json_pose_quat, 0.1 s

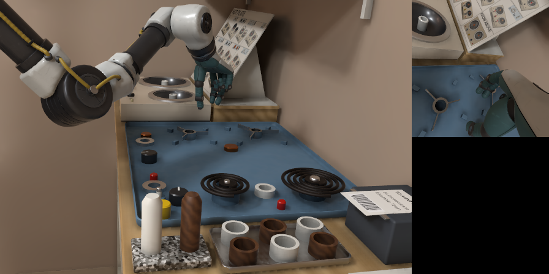R 553 -403 113, 0 -1 -100, 100 -10 1, 52, tips 15 14 124, 23 80 125, 7 80 126, -10 40 66, -21 39 60. Base. Camera -385 -863 369, 85 42 -32, 46 -89 6
{"arm": {"position": [0.553, -0.403, 0.113], "rotation": [0.005, 0.740, 0.672, -0.002], "gripper": 0.052, "thumb": [0.015, 0.014, 0.124], "index": [0.023, 0.080, 0.125], "middle": [0.007, 0.080, 0.126], "ring": [-0.010, 0.040, 0.066], "little": [-0.021, 0.039, 0.060]}, "base": [0.000, 0.000, 0.000]}

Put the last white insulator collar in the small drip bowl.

{"arm": {"position": [0.554, -0.403, 0.113], "thumb": [0.015, 0.013, 0.124], "index": [0.023, 0.081, 0.125]}, "base": [-0.030, -0.026, 0.000]}
